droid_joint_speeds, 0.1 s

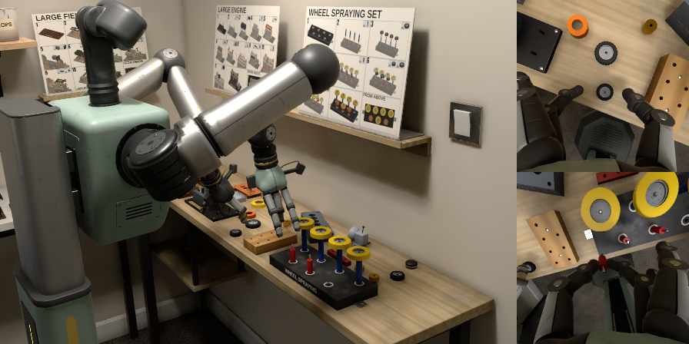R joints 118 16 -113 119 -68 10 -65, 447 -58 131, 12 -5 -99, -26 -96 2, 9, tips 0 -14 144, 23 82 143, 0 12 146, -23 77 145. L joints 111 26 -127 135 -72 -30 -60, 460 182 61, 46 13 -88, 25 -97 -2, 59, tips 0 39 145, 23 -102 130, 0 -37 147, -23 -102 129. Torso joints 680. Base. Camera -371 -1229 718, 52 80 -31, 83 -56 -5

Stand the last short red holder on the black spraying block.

[0.19, 0.68, -0.17, 0.36, -0.06, -0.02, -0.37, 1.00, 0.000, 0.000, 0.000, 0.000, 0.000, 0.000, 0.000, 0.000, 0.000, 0.000, 0.000, 0.000, -0.15, -0.18, -0.07, -0.07, -0.06, -0.18, 0.25, 0.53, 0.000, 0.000, 0.000, 0.000, 0.000, 0.000, 0.000, 0.000, 0.000, 0.000, 0.000, 0.000, -0.002, 0.000, 0.000, 0.00]
